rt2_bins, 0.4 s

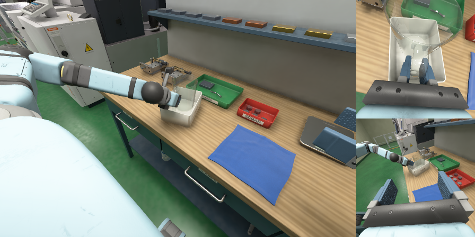R 473 -43 1180, 25 97 -7, 97 -25 -3, 94. L 520 420 995, 76 13 -63, 16 -99 0, 22. Camera 129 55 1385, 54 48 -69, 66 -75 0

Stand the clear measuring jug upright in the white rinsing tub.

0 128 128 128 128 128 128 0 128 128 115 128 129 128 255
